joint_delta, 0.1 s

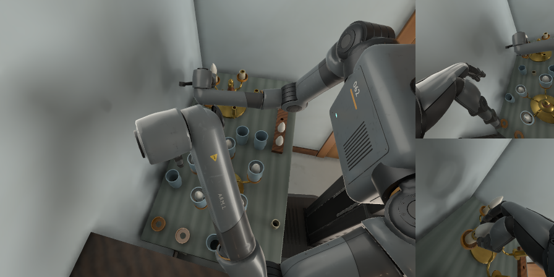R joints 17 11 3 79 -28 -98 90, 533 -434 182, -1 -2 -100, -7 -100 2, 26, tips 16 25 123, 26 69 125, 6 67 125, -14 43 56. L joints 53 35 -22 114 65 -96 12, 559 47 524, 0 0 -100, -62 78 -1, 96, tips 17 13 122, 29 -106 123, 6 -107 125, -13 -40 67. Torso joints 850. Base. Camera 394 319 1018, 12 -51 -86, -99 -9 -8

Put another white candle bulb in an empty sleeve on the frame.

R492517487512530502496486t500503500i500497500m500498500r500500500 L500500500499500500500500t500500500r500500500 B500500500
